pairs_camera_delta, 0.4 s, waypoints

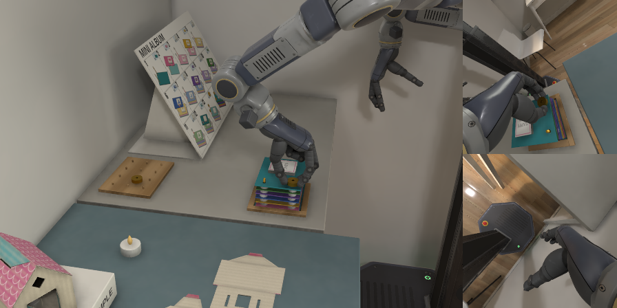R 463 -162 1439, 62 76 20, -76 53 38, 96, tips 15 -12 123, 21 106 124, 4 106 125, -13 107 122, -28 104 102. L 122 50 1047, 2 89 46, -100 0 5, 16, tips 15 -32 124, 23 -63 125, 6 -63 125, -10 -44 56, -22 -42 51. Base. Camera 1401, 0 -89 -46

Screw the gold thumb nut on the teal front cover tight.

R: position x=+0 y=+0 z=+0 | L: position x=+0 y=-2 z=+3 rotation rx=-0.1 ry=+35.9 rz=+19.1 grip=-15 thumb thumb_x=+0 thumb_y=-12 thumb_z=-4 index index_x=-1 index_y=+8 index_z=-2 middle middle_x=+0 middle_y=+6 middle_z=-2 ring ring_x=+0 ring_y=+1 ring_z=+0 little little_x=+0 little_y=+0 little_z=+0 | base forward=+0 left=+0 turn_left=+0.0
